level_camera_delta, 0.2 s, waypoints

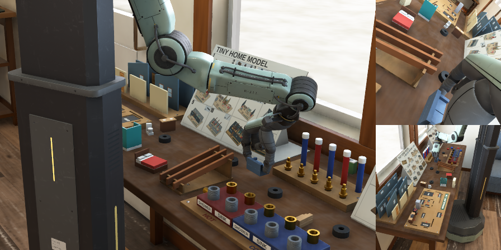R 201 675 1499, -1 100 2, -54 -2 84, 35, tips 20 19 149, 20 93 150, 8 54 76, -14 51 68. Base. Camera 721, 1 36 93, 100 -2 0

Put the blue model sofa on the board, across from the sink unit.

R493476513500503500485t501511499i501490499m500499501r500501500 B500500500
